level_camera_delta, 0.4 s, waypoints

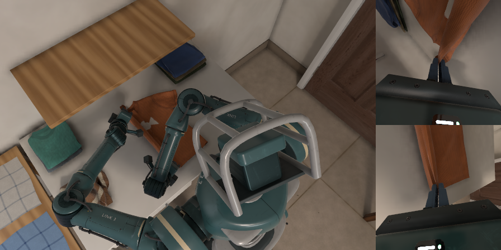R -55 1057 330, 23 77 60, 60 -59 53, 4. L -271 1046 561, -7 60 80, -57 64 -52, 5. Base. Camera 1891, 1 90 43, 100 -1 0

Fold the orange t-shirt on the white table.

R487516489497500503502 L483523484499501498502
